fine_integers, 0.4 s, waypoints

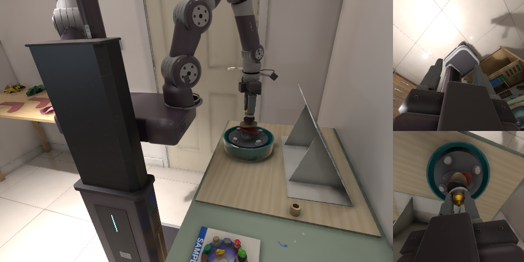R 272 -397 1005, -1 0 -100, 90 43 0, 26. L 295 356 1006, 0 0 -100, 58 -82 0, 66. Base. Camera -603 -441 1367, 84 27 -47, 28 -96 -6
27173,-39737,100530,-16731,-26523,13,2587,29521,35622,100588,29924,9527,-25,6569,0,0,0

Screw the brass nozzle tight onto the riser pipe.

27201,-39751,100470,-26273,-17150,42,0,29545,35606,100590,29930,9531,-37,6569,3,-2,0
